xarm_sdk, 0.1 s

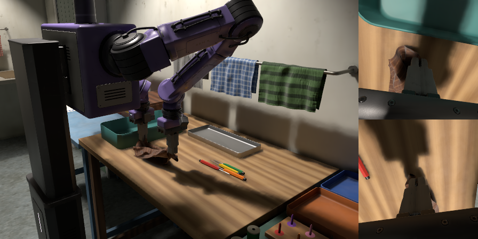R 266 -134 88, 0 0 -100, -100 1 0, 3. L 286 99 59, 0 0 -100, 100 -1 0, 3. Base. Camera -330 -939 536, 58 75 -32, 79 -62 -1
right.set_servo_cartesian([266.3, -133.7, 88.2, -179.9, 0.0, -90.4])
right.set_gripper_position(25)
left.set_servo_cartesian([286.5, 98.7, 58.7, 179.8, 0.2, 89.2])
left.set_gripper_position(24)
base.move(0.0, 0.0, 0.0)

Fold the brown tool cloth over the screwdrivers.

right.set_servo_cartesian([266.5, -146.7, 86.6, -179.9, -0.1, -90.4])
right.set_gripper_position(35)
left.set_servo_cartesian([277.6, 99.7, 73.5, 179.9, 0.1, 89.2])
left.set_gripper_position(29)
base.move(-0.1, 0.0, 0.0)
